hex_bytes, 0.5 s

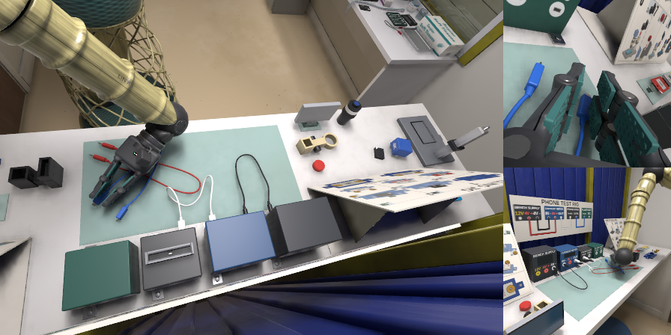R -229 590 198, -55 36 -75, -83 -33 45, 18. Base. Camera 1426, 18 88 45, 98 -20 0

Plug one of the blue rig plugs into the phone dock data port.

7AA84E8258D37DEB97D6E800800800
